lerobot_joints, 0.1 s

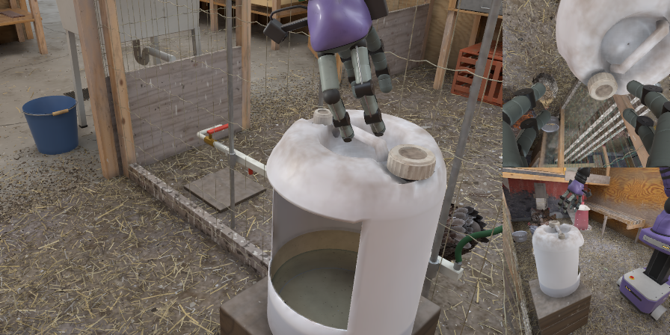R joints 26 31 -1 90 -8 38 -50, 602 -298 838, 29 -25 -92, 86 50 13, 91, tips 18 -53 147, 18 54 147, -18 53 147, -18 -53 147. Torso joints 355. Camera 123 -613 1057, 59 65 -49, 74 -67 0
{"j1.pos": 25.8, "j2.pos": 30.5, "j3.pos": -1.1, "j4.pos": 89.8, "j5.pos": -8.1, "j6.pos": 37.9, "j7.pos": -50.0, "grip.pos": 72, "thumb_x.pos": 18.2, "thumb_y.pos": -53.2, "thumb_z.pos": 146.6, "index_x.pos": 18.4, "index_y.pos": 53.9, "index_z.pos": 146.6, "middle_x.pos": -18.4, "middle_y.pos": 52.8, "middle_z.pos": 146.7, "ring_x.pos": -18.4, "ring_y.pos": -52.7, "ring_z.pos": 146.7, "t1.pos": 355.4}

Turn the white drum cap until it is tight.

{"j1.pos": 29.9, "j2.pos": 26.0, "j3.pos": 2.1, "j4.pos": 94.9, "j5.pos": -3.7, "j6.pos": 38.2, "j7.pos": -53.8, "grip.pos": 72, "thumb_x.pos": 18.3, "thumb_y.pos": -53.2, "thumb_z.pos": 146.5, "index_x.pos": 18.4, "index_y.pos": 53.0, "index_z.pos": 146.7, "middle_x.pos": -18.4, "middle_y.pos": 53.1, "middle_z.pos": 146.7, "ring_x.pos": -18.4, "ring_y.pos": -51.9, "ring_z.pos": 146.1, "t1.pos": 355.4}
